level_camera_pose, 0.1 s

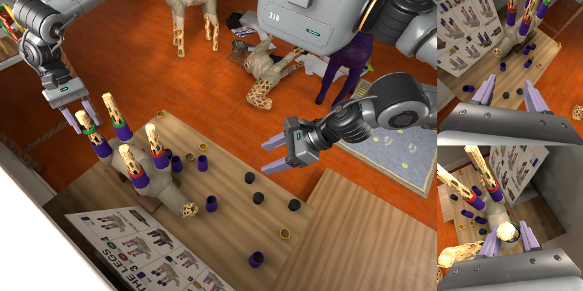R -352 546 432, 36 81 -47, -80 1 -60, 41. L 144 521 319, -61 79 7, 11 0 99, 59. Base. Camera 838, 3 83 56, 100 -3 0
R412637358536581453420501440041 L536630330439579507511500599059 B500500500

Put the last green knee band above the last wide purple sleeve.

R412646358536581453420500440039
